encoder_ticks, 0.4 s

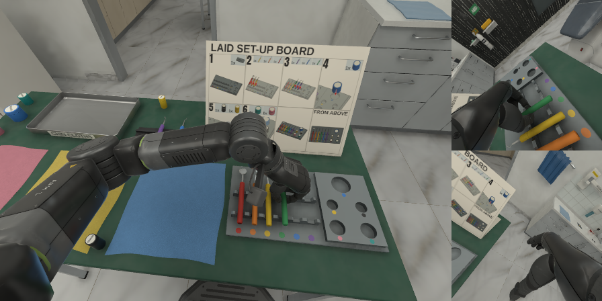R joints 22 102 0 108 95 -69 19, 409 -456 265, 0 0 -100, 100 0 0, 96, tips 15 -12 123, 21 106 124, 4 106 125, -13 107 122, -28 104 102. L joints 65 14 -74 109 68 -69 -3, 329 -113 43, 0 0 -100, 0 100 0, 0, tips 15 -35 124, 16 -57 126, 7 -45 63, -10 -42 56, -22 -41 51. Torso joints 282. Base. Head 6 49. Camera 93 5 516, 62 7 -78, 10 -100 -1
2295,3205,2050,3281,3131,1261,2268,96,15,-12,123,21,106,124,4,106,125,-13,107,122,-28,104,102,2788,2212,1203,3283,2826,1268,2012,0,15,-35,124,16,-57,126,7,-45,63,-10,-42,56,-22,-41,51,282,0,0,2048,2112,2602

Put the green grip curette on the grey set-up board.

2295,3205,2050,3281,3131,1261,2268,96,15,-12,123,21,106,124,4,106,125,-13,107,122,-28,104,102,2774,2218,1194,3284,2809,1278,2013,1,16,-47,120,18,-45,122,7,-45,63,-10,-42,56,-21,-41,50,282,0,0,2048,2114,2601
